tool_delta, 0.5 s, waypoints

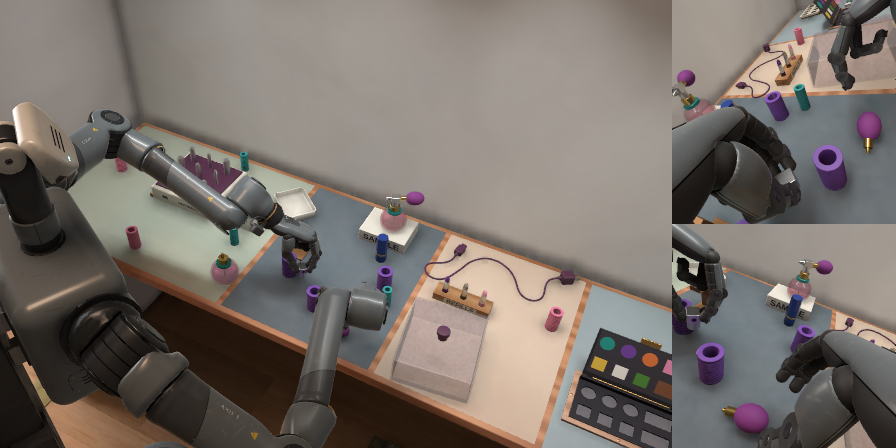R 62 1138 923, -30 94 16, 47 0 88, 51, tips 17 13 124, 27 81 125, 6 80 125, -13 40 67. L -51 1141 1068, 6 96 -26, -97 1 -22, 12, tips 17 -34 123, 25 -63 124, 6 -61 125, -14 -42 56. Base. Camera 1230, 2 68 73, 100 -3 0

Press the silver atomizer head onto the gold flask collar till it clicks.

R500500500500500500501t500500500i500500500m500500500r500500500 L458574465516499436488t504471487i499514495m500515493r500500500 B500500500
